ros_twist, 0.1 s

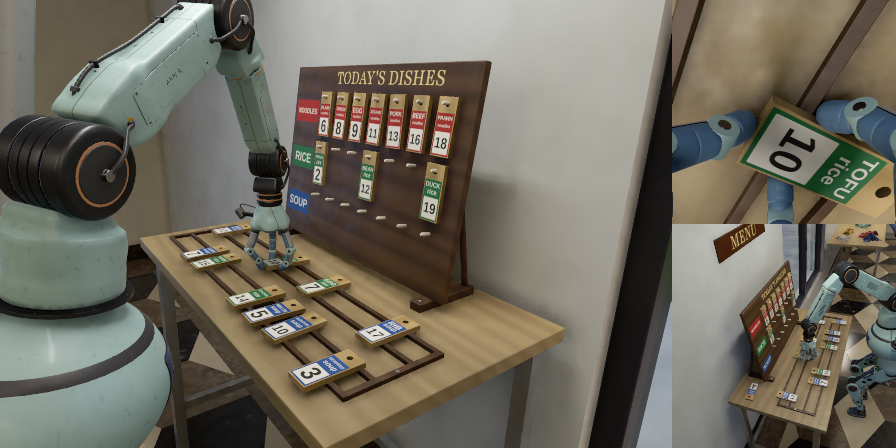R 395 300 775, 0 0 -100, 100 -4 0, 45, tips 0 -27 144, 29 14 146, -29 14 146. Base. Camera -85 -668 1201, 54 79 -29, 82 -57 1

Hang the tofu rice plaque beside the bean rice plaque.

twist: {linear: {x: 0.005, y: -0.001, z: 0.090}, angular: {x: 0.24, y: -0.17, z: 0.00}}
gripper: {position: 0.030}
thumb: {thumb_x: 0.000, thumb_y: 0.000, thumb_z: 0.000}
index: {index_x: 0.000, index_y: 0.000, index_z: 0.000}
middle: {middle_x: 0.000, middle_y: 0.000, middle_z: 0.000}
cmd_vel: {linear: {x: 0.000, y: 0.000}, angular: {z: 0.00}}
